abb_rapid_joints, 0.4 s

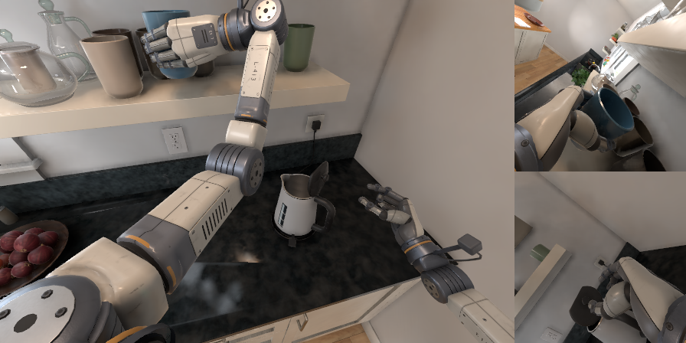R joints 47 36 -70 75 -139 -21 -72, 575 -15 309, 16 98 8, 99 -16 3, 26, tips 15 18 124, 15 75 125, 6 44 74, -10 40 66, -22 39 59. L joints 79 6 6 62 -95 -103 124, 468 469 627, 31 92 -24, 95 -32 3, 84, tips 14 1 124, 21 -101 126, 4 -96 125, -13 -97 122, -27 -95 107. Torso joints 822. Camera 113 44 707, 65 39 -66, 51 -86 0
T_ROB_R: MoveAbsJ [47.1,35.5,-70.3,74.8,-138.6,-21.0,-72.3], vmax, fine, tool0;
T_ROB_R: g_MoveTo 26.2;
T_ROB_R: Set_thumb [15.0,18.1,124.0];
T_ROB_R: Set_index [15.5,75.0,125.2];
T_ROB_R: Set_middle [6.0,43.6,73.8];
T_ROB_R: Set_ring [-9.6,40.2,65.8];
T_ROB_R: Set_little [-21.7,39.0,59.3];
T_ROB_L: MoveAbsJ [78.9,5.8,6.3,61.6,-94.9,-103.0,123.5], vmax, fine, tool0;
T_ROB_L: g_MoveTo 84.1;
T_ROB_L: Set_thumb [13.7,0.6,124.4];
T_ROB_L: Set_index [20.9,-101.4,125.6];
T_ROB_L: Set_middle [3.6,-95.6,125.4];
T_ROB_L: Set_ring [-12.5,-97.1,121.8];
T_ROB_L: Set_little [-27.2,-95.4,106.7];
Set_torso [822.2];

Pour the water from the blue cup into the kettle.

T_ROB_R: MoveAbsJ [47.1,35.6,-70.2,75.0,-138.5,-20.9,-72.4], vmax, fine, tool0;
T_ROB_R: g_MoveTo 26.4;
T_ROB_R: Set_thumb [15.6,18.7,124.0];
T_ROB_R: Set_middle [5.9,43.5,73.5];
T_ROB_R: Set_ring [-9.7,40.1,65.8];
T_ROB_R: Set_little [-21.2,38.9,58.6];
T_ROB_L: MoveAbsJ [64.3,-1.2,-2.0,92.1,-89.3,-103.5,107.2], vmax, fine, tool0;
T_ROB_L: g_MoveTo 69.1;
T_ROB_L: Set_thumb [17.8,-28.4,124.4];
T_ROB_L: Set_index [20.9,-90.0,128.6];
T_ROB_L: Set_middle [3.9,-86.3,125.2];
T_ROB_L: Set_ring [-12.5,-93.1,121.8];
T_ROB_L: Set_little [-27.2,-95.7,107.2];
